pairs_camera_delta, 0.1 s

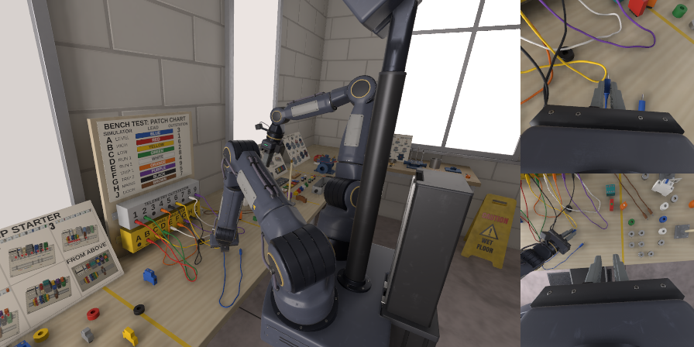R 24 -36 1106, -26 87 42, 50 -25 83, 21. L -160 309 1099, -17 46 87, 98 -4 21, 11. Base. Camera 679, 4 -95 -32

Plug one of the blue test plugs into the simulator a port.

R: position x=+0 y=+0 z=+0 | L: position x=+2 y=-42 z=-15 rotation rx=+0.0 ry=-0.9 rz=-0.3 grip=-11 | base forward=+0 left=+0 turn_left=+0.0
